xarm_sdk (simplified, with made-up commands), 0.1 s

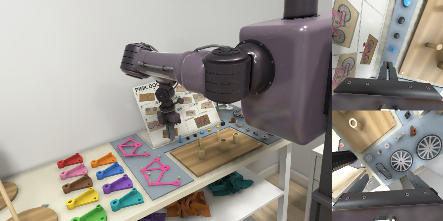R 360 -294 944, -1 1 -100, 84 -55 -1, 110. L 559 108 851, 0 0 -100, -99 -13 0, 5. Base. Camera -305 587 1376, 81 -44 -37, -52 -84 -13
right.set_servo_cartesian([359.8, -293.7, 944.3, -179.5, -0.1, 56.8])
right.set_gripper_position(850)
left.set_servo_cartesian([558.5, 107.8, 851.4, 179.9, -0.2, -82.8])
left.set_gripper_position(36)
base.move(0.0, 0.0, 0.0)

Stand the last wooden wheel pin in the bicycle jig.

right.set_servo_cartesian([359.9, -293.7, 944.3, -179.5, -0.1, 56.8])
left.set_servo_cartesian([558.2, 107.8, 856.5, 179.8, -0.1, -82.8])
left.set_gripper_position(0)
